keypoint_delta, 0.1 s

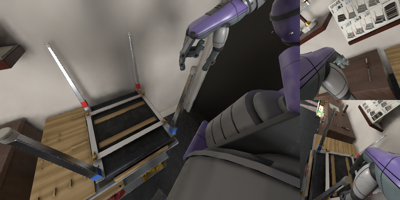R 125 132 267, 0 100 0, -100 0 3, 31, tips 15 15 125, 15 78 125, 6 44 74, -10 40 66. L -536 -53 -162, 0 100 0, 77 -1 -64, 96, tips 15 12 123, 21 -106 124, 4 -106 125, -13 -107 122. Base. Head -50 45. Camera 600, 0 71 71, 100 0 0

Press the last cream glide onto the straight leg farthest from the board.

R501492500504499500495499500t500500500i500500500m500500500r500500500 B500500500
